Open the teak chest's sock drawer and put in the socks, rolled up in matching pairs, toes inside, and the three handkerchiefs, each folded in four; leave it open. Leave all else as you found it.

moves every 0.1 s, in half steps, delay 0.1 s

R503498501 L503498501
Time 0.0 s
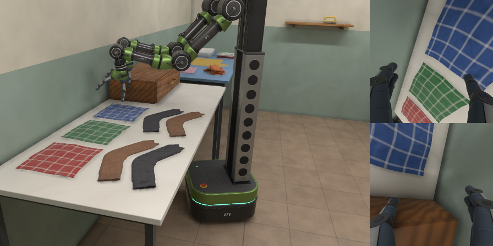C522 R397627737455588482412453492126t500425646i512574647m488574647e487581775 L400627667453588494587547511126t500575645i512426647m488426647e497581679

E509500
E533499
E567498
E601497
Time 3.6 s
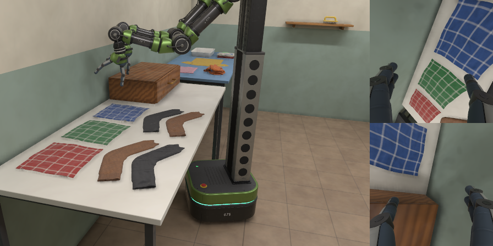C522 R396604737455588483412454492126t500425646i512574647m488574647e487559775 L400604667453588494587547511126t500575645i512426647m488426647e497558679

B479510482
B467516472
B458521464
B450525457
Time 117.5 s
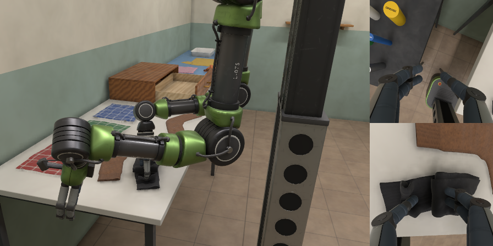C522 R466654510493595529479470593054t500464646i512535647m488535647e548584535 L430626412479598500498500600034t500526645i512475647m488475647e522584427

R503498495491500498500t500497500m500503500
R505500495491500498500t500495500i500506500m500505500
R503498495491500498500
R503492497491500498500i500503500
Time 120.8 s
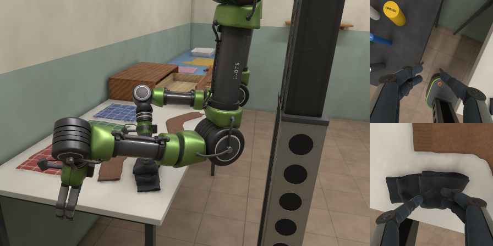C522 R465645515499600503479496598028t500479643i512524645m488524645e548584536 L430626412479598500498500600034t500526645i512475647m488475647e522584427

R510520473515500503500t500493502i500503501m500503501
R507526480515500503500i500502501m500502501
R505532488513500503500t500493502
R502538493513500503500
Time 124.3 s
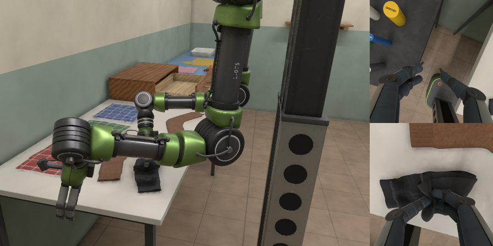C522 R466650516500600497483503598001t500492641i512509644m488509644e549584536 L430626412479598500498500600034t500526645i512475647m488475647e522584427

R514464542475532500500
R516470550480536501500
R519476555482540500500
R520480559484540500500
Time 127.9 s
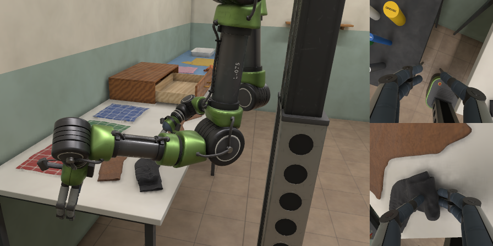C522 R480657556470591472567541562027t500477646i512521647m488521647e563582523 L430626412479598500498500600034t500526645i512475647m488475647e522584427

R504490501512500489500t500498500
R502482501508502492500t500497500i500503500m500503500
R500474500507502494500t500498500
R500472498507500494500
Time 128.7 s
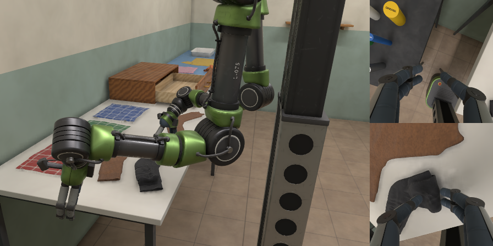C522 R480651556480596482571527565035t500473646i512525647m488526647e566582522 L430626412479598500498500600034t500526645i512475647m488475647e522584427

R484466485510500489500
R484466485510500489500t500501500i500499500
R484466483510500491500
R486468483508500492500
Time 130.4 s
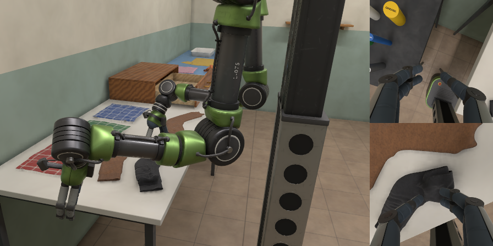C522 R473647546499600500564501577032t500475646i512524647m488524647e566583530 L430626412479598500498500600034t500526645i512475647m488475647e522584427

R494530483509488494500
R498536490
R501540496503498497500
R502540500503500497500t500501500
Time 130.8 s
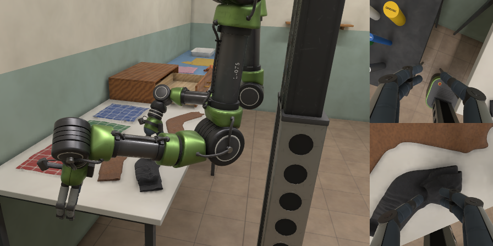C522 R471652543503600506558494581031t500475646i512523646m488523647e563583533 L430626412479598500498500600034t500526645i512475647m488475647e522584427

R502528500t500506498i500496499m500496499
R502514501501500498500t500504500i500497500m500497500
R503504503501500498500t500507498i500495499m500495499
R505500503t500514495i500489497m500489497
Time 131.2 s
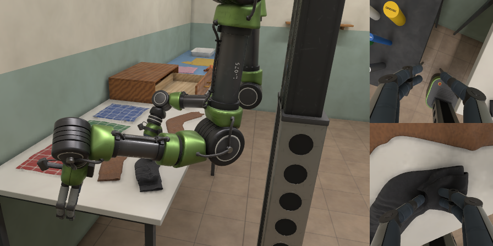C522 R471657543505600507558491581025t500479645i512521646m488521646e561583533 L430626412479598500498500600034t500526645i512475647m488475647e522584427

R505498503504500499500t500501500i500499500m500499500
R505498503504500499500t500509497i500492498m500492498
R503498505t500517493i500486495m500485495
R503500505501500498500t500526486i500479491m500478491
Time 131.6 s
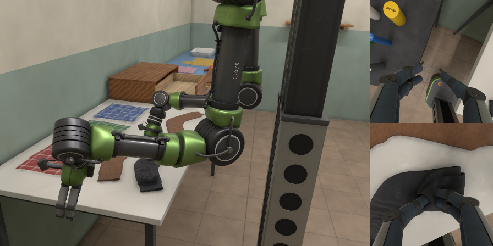C522 R472657543506599509558489581013t500486643i512516645m488516645e561583533 L430626412479598500498500600034t500526645i512475647m488475647e522584427

R503500503501500498500t500521488i500481492m500481492
R505500503503500497500t500518490i500483493m500484493
R505498503m500484493
hold
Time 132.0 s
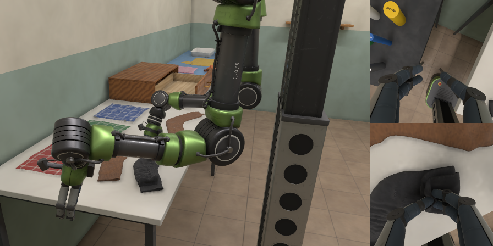C522 R472657544507599510558488581000t500495640i512509643m488508643e561583533 L430626412479598500498500600034t500526645i512475647m488475647e522584427

R503498503502500500500t500519489i500482492m500483492
R503498503
R503498503500500502500
R505498503497500503500
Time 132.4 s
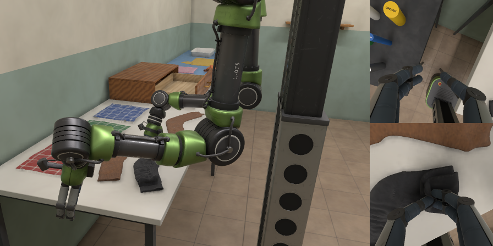C522 R473657545508599511558486581000t500495640i512508644m488508644e561583533 L430626412479598500498500600034t500526645i512475647m488475647e522584427

Ri500482491m500482491
R504500501497500503500t500520488
R502500500
hold
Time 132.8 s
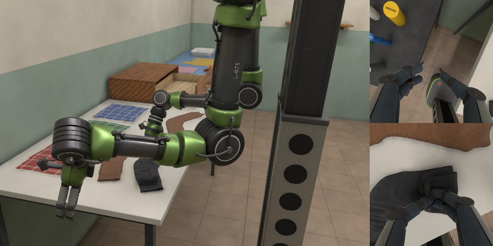C522 R473657545507599510558488581000t500495640i512508644m488508644e562583533 L430626412479598500498500600034t500526645i512475647m488475647e522584427

hold
R502494501503500497500
R503488503509500494500
R503480505514500488500
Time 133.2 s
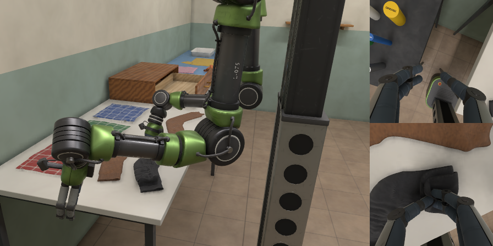C522 R473656545507599510558488581000t500495640i512508644m488508644e562583533 L430626412479598500498500600034t500526645i512475647m488475647e522584427

R506478507519500485500
R507478511525500484500
R508484515528500481500
R510488516530500480500
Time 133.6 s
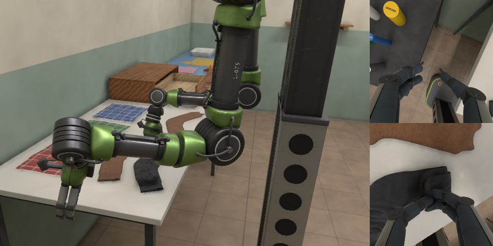C522 R474653547515596522556474578000t500495640i512508644m488508644e560584534 L430626412479598500498500600034t500526645i512475647m488475647e522584427

R512492518530500478500
R512492518530500478500
R511494518530500478500
R512498518530500478500
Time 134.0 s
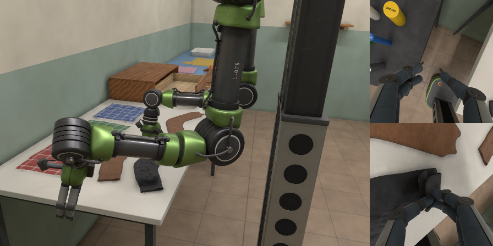C522 R476652550526589538552454572000t500495640i512508644m488508644e556584535 L430626412479598500498500600034t500526645i512475647m488475647e522584427

R511500518530500478500
R512504518530500478500
R511504518530500478500
R510506516528500481500
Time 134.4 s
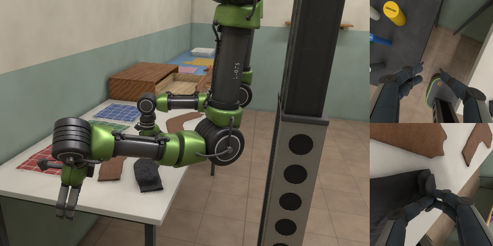C522 R478652553537577552545436563000t500496640i512508644m488508644e551584536 L430626412479598500498500600034t500526645i512475647m488475647e522584427

R510506514524500482500m500482491
R507508513521500487500
R507506511516500490500
hold
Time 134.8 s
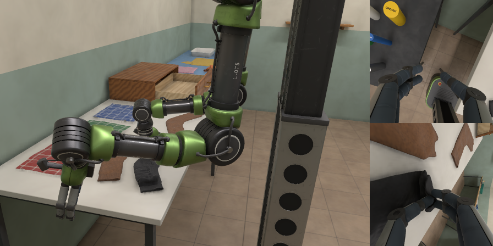C522 R479653556544565562538424552000t500496640i512508644m488508644e546584535 L430626412479598500498500600034t500526645i512475647m488475647e522584427

R503500503503500497500
hold
R502500500
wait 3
R500502498
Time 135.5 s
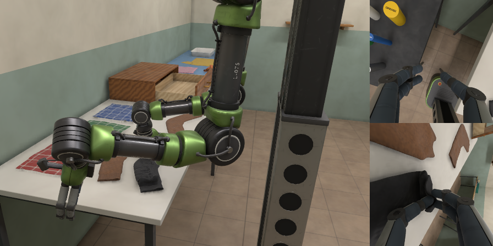C522 R479653556545562564536422550000t500496640i512509644m488508644e544584535 L430626412479598500498500600034t500526645i512475647m488475647e522584427

R499504496497500503500
R496506493
R496506493493500506500
R497504495484500510500
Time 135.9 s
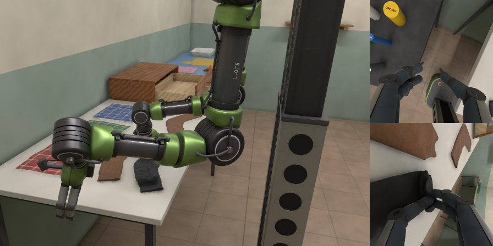C522 R479654556545563563537423552000t500496640i512509644m488508644e544584535 L430626412479598500498500600034t500526645i512475647m488475647e522584427

R500502498476500518500
R502502500466500523500
R504500501465500525500t500518489
R502500501467500524500t500517490i500484492m500484492
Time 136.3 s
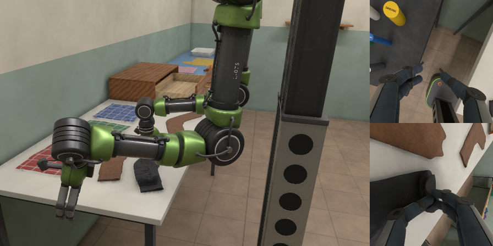C522 R478655555538576553544435562000t500496640i512508644m488508644e548584536 L430626412479598500498500600034t500526645i512475647m488475647e522584427

R500500502471500524500t500514493i500486494m500486494
R500500500472500521500t500511495i500489495m500489495
R500502500474500521500t500509496i500490496m500491496
R502502500474500519500t500505499i500494498m500494498
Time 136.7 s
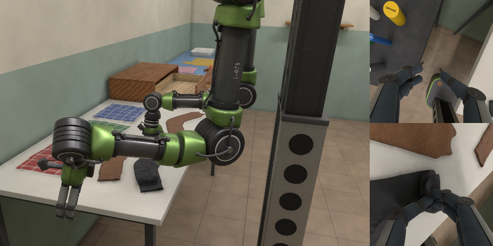C522 R478655554527588538551453572000t500495641i512509645m488508644e556584535 L431626412479598500498500600034t500526645i512475647m488475647e522584427

R502502500472500519500t500496502i500501500m500501500
R502500501472500519500t500490504i500505502m500506502
R502500501472500521500t500488504i500506502m500507502
R505500503474500521500t500489504i500506502m500507502
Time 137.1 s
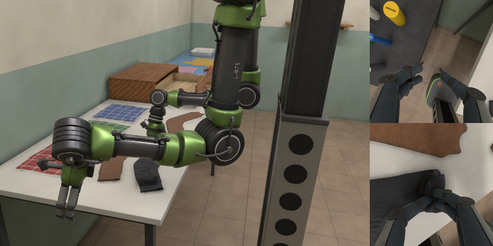C522 R478656554517596524555471578004t500490644i512511646m488511645e560584534 L430626412479598500498500600034t500526645i512475647m488475647e522584427

R503498503474500521500t500495501
R503498503474500519500i500502500m500502500
R502500501474500519500
R502500501
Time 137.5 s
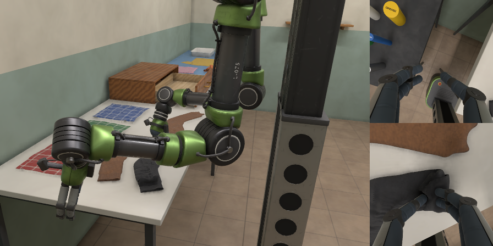C522 R478656554506599508558490581016t500483646i512516647m488516646e563583531 L431626412479598500498500600034t500526645i512475647m488475647e522584427

R502500501490500509500
R502500501497500503500
hold
hold
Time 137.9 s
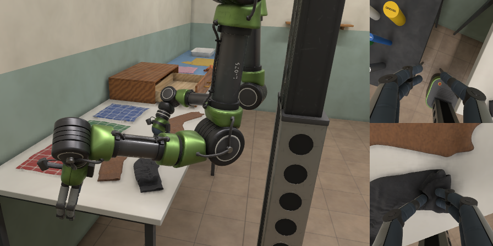C522 R478656554501600502558498581016t500483645i512516647m488516646e563583530 L430626412479598500498500600034t500526645i512475647m488475647e522584427

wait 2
R502498501489500507500
R505496505479500515500i500499500
R506496507470500522500t500504499i500497499m500498500
R506496507467500524500t500501500i500499500m500501500
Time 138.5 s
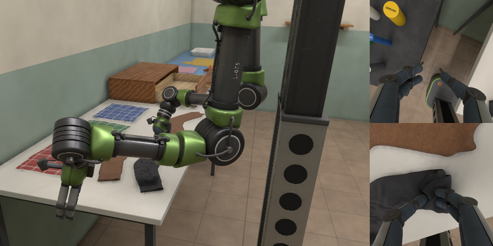C522 R478656554496600495558506581016t500483645i512516647m488516646e563583529 L430626412479598500498500600034t500526645i512475647m488475647e522584427

R506496507467500524500t500505498i500496499m500497499
R506496507467500524500t500509496i500492497m500493497
R506496509467500524500t500512495i500490497m500490497
R506496509468500522500t500513495i500490496m500489497
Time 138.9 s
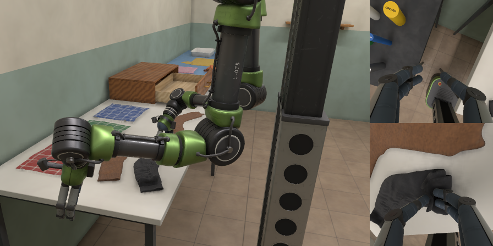C522 R478655555483596476555529578004t500489643i512510645m488512645e561583528 L430626412479598500498500600034t500526645i512475647m488475647e522584427

R506496509477500516500t500518491i500485494m500485494
R506500507t500519489i500483492m500484493
R504500507t500520488i500481491m500483492
R504502507502500500500i500482491
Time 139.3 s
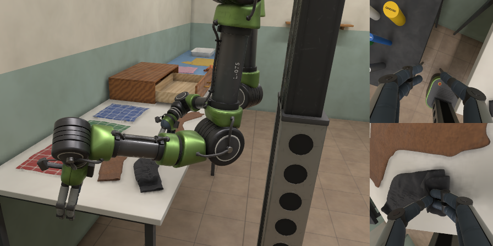C522 R479655556475590465552544573000t500495641i512507644m488507644e557584529 L430626412479598500498500600034t500526645i512475647m488475647e522584427

R503502503512500491500
R502502500523500484500t500519490i500484492m500485493
R499500496530500478500t500518490
R499500496532500478500t500517491i500485493
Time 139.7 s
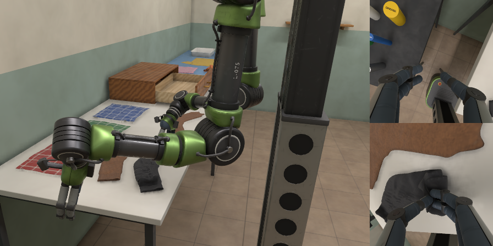C522 R479655557480594471554535576000t500495641i512506644m488507644e558583529 L430626412479598500498500600034t500526645i512475647m488475647e522584427

R499500496534500477500t500516491m500486494
R500502498534500477500t500515492i500486494m500487494
R498502499534500477500t500514493i500487494m500488495
R498502499534500477500
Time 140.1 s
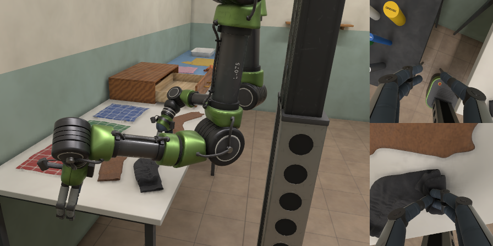C522 R479656557493599490557512581000t500495642i512506645m488507644e561583528 L431626412479598500498500600034t500526645i512475647m488475647e522584427

R497500497534500477500i500488494
R499500496532500478500t500513494m500489495
R500500498532500478500t500509497i500492497m500493497
R500498498532500478500t500499501i500501500m500501500
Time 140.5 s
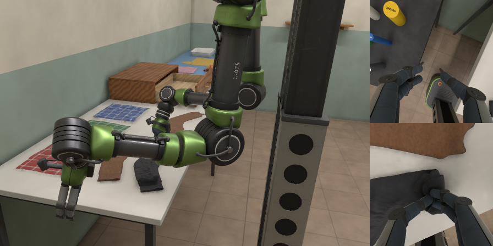C522 R479656557506599509557489581000t500495642i512506645m488507645e562583530 L430626412479598500498500600034t500526645i512475647m488475647e522584427

R500496498532500478500t500492503i500506502m500506502
R502496500528500481500t500489504i500508502m500508502
R503498503514500490500t500487503i500510501m500510502
R505500505500500500500t500493502i500506501m500506501
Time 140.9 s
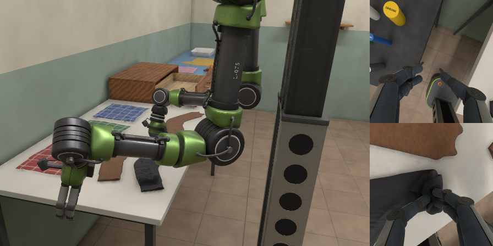C522 R479655557518595526555468577008t500487645i512512647m488512646e561583533 L430626412479598500498500600034t500526645i512475647m488475647e522584427

R508500506489500507500t500495500i500505500m500504500
R508500508484500510500t500496500i500503500m500503500
R508500508484500512500t500494500i500504500m500503500
R508500508484500512500t500494500m500503500
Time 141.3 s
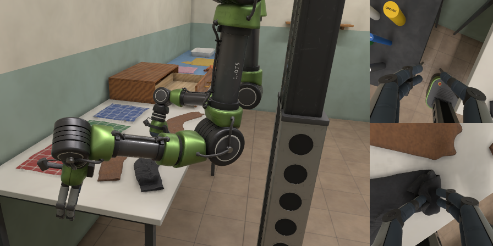C522 R479656558515596521556474579020t500481646i512518647m488518647e561583532 L431626412479598500498500600034t500526645i512475647m488475647e522584427

R508502508484500512500t500494500i500504500m500504500
R508502508484500512500t500494500i500504500m500504500
R508502508484500512500t500494499i500504500m500505500
R506500509482500512500t500494499i500504500m500504500
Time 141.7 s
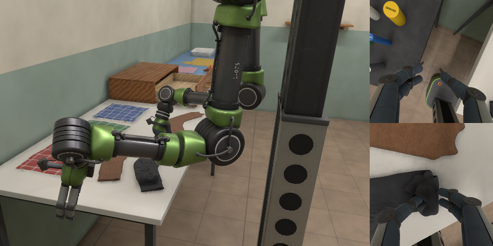C522 R480656559508599513557485581031t500474646i512522647m488522647e562583531 L430626412479598500498500600034t500526645i512475647m488475647e522584427

R506504509477500516500m500503500
R508506508470500522500t500496500i500503500m500503500
R508510508465500525500t500500501
R508510508465500525500t500502501
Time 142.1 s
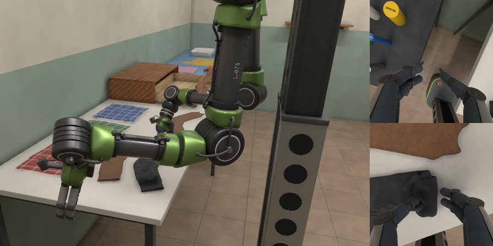C522 R481657560499600498558502582040t500469645i512526647m488526647e562583529 L430626412479598500498500600034t500526645i512475647m488475647e522584427

R504506507474500519500
Rt500502500
hold
hold
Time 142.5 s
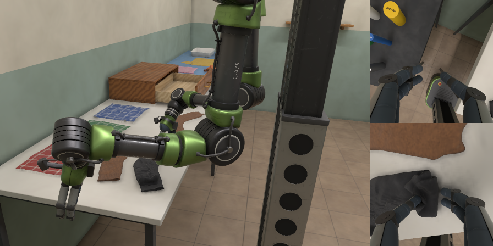C522 R481658561489598484557519580038t500471646i512526647m488526647e559583528 L430626412479598500498500600034t500526645i512475647m488475647e522584427

hold
R501500498498500500500t500502499i500498499m500498499
R499500496497500503500t500509498i500493498m500493498
R499500496495500503500t500518494i500485496m500486496
R499500496495500505500t500520493i500484495m500484495
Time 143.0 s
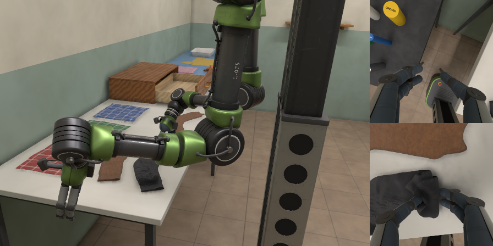C522 R481658560488598483556521580030t500476644i512523646m488523646e559583528 L430626412479598500498500600034t500526645i512475647m488475647e522584427

R499500496495500505500t500526488i500478492m500478492
R499500496495500505500t500520490i500482493m500481493
R499500496495500503500t500512495i500487496m500488496
R499498496495500503500t500508498i500491498m500492499
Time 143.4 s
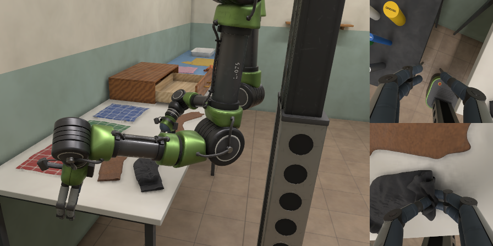C522 R481658560485597480556525579000t500493638i512510642m488508642e559583528 L430626412479598500498500600034t500526645i512475647m488475647e522584427

R499498496495500503500t500506499i500492498m500493499
R499498496t500508498i500491497m500492498
R499500496497500503500t500508498i500491498
R499500496497500503500t500510497i500490497m500491497
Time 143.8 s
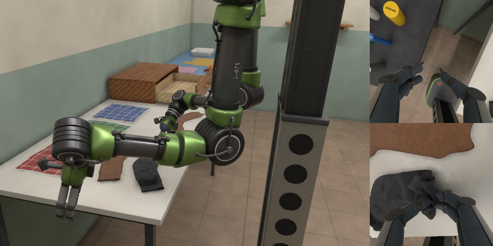C522 R480658559484596478555528578000t500493640i512509644m488508644e559583529 L430626412479598500498500600034t500526645i512475647m488475647e522584427

R499500496495500503500i500489496
R499498496t500512494i500487494m500488495
R497496497505500497500t500513494i500486494m500487495
R497494495514500490500t500516492i500484493m500485493
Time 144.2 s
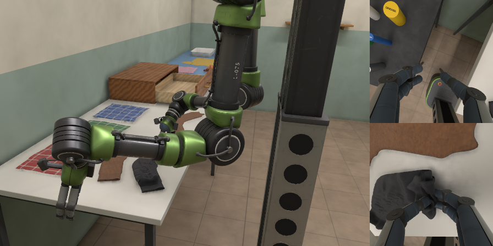C522 R480658558483595475555530578000t500493641i512509645m488508644e558583529 L430626412479598500498500600034t500526645i512475647m488475647e522584427

R496494493521500487500t500520489i500480491m500482491
R496494493525500484500t500521488i500480490m500481490
R498494492526500481500
R496494493528500481500i500479489m500480490
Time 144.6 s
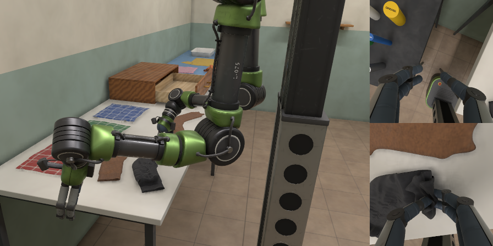C522 R479657557490599487557516581000t500494641i512509645m488508644e560583528 L430626412479598500498500600034t500526645i512475647m488475647e522584427

R496494493528502481500
R497494495528502481500
R497494495528500481500
R499496494526500481500
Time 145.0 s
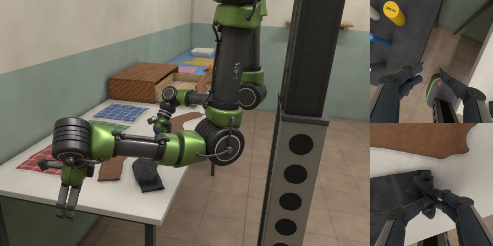C522 R479656557502600503558496581000t500494641i512509645m488508645e562583529 L430626412479598500498500600034t500526645i512475647m488475647e522584427

R497496495520500487500
hold
hold
hold
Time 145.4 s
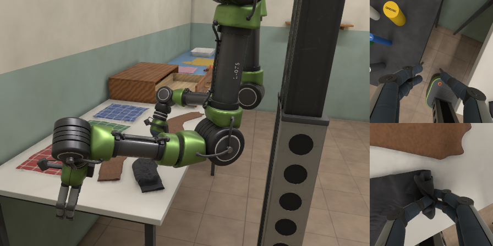C522 R478656556509599514557483580000t500494641i512509645m488508645e562583531 L430626412479598500498500600034t500526645i512475647m488475647e522584427

hold
hold
hold
R504502501
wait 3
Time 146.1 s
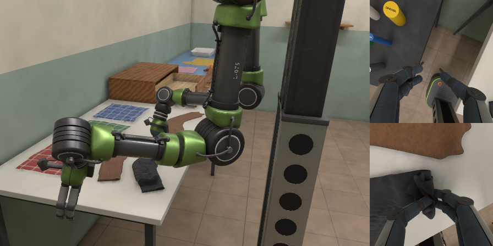C522 R478656556509599514557483580000t500494641i512509645m488508645e562583531 L430626412479598500498500600034t500526645i512475647m488475647e522584427

R502496500503500497500
R501492498509500494500
R499488496516500488500
R499486494521500485500
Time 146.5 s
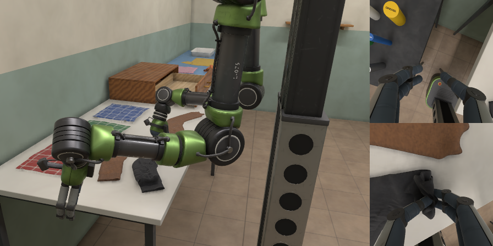C522 R478655556511598517557480580000t500494641i512509645m488508645e562583532 L430626412479598500498500600034t500526645i512475647m488475647e522584427

R497484495524500482500
R496482493528500481500
R494482491530500480500t500520488
R496484491530500478500
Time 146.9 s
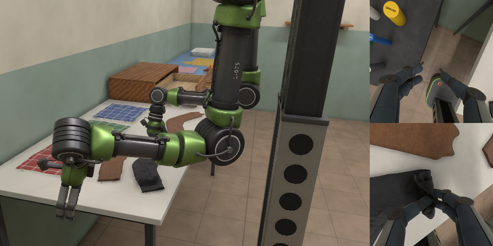C522 R478653556521593530554463576000t500494641i512509645m488508645e560584534 L430626412479598500498500600034t500526645i512475647m488475647e522584427

R495486489530500478500
R493488489530500478500
R493490487530500478500
R490490486530500478500
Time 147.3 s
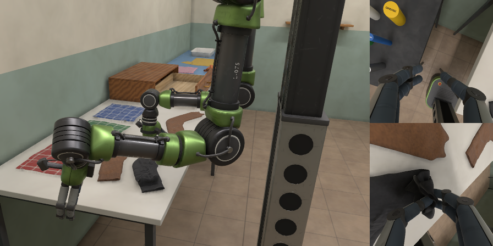C522 R477651554532583546548444567000t500495641i512509645m488508645e554584535 L430626412479598500498500600034t500526645i512475647m488475647e522584427

R490490484528500481500
R492492485526500481500
R493494487521500485500
R494496491516500490500
